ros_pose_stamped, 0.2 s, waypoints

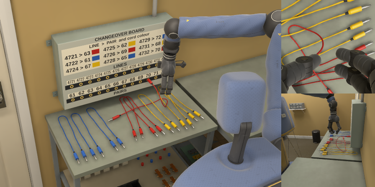R 825 -269 171, 3 5 -100, -90 43 0, 24, tips 0 -24 176, 15 22 178, -15 23 178. Base. Camera -484 616 1312, 69 -40 -60, -48 -88 3
pose: {position: {x: 0.8251, y: -0.2686, z: 0.1708}, orientation: {x: -0.532, y: 0.846, z: 0.015, w: 0.026}}
gripper: {position: 0.0236}
thumb: {thumb_x: 0.0000, thumb_y: -0.0236, thumb_z: 0.1765}
index: {index_x: 0.0152, index_y: 0.0224, index_z: 0.1778}
middle: {middle_x: -0.0152, middle_y: 0.0226, middle_z: 0.1779}
base: {forward: 0.0000, left: 0.0000, turn_left: 0.000}

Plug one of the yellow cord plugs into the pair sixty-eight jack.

pose: {position: {x: 0.8102, y: -0.2701, z: 0.1669}, orientation: {x: -0.664, y: 0.747, z: 0.018, w: 0.019}}
gripper: {position: 0.0237}
thumb: {thumb_x: 0.0000, thumb_y: -0.0231, thumb_z: 0.1769}
index: {index_x: 0.0152, index_y: 0.0220, index_z: 0.1778}
middle: {middle_x: -0.0152, middle_y: 0.0227, middle_z: 0.1778}
base: {forward: -0.0001, left: 0.0000, turn_left: 0.000}
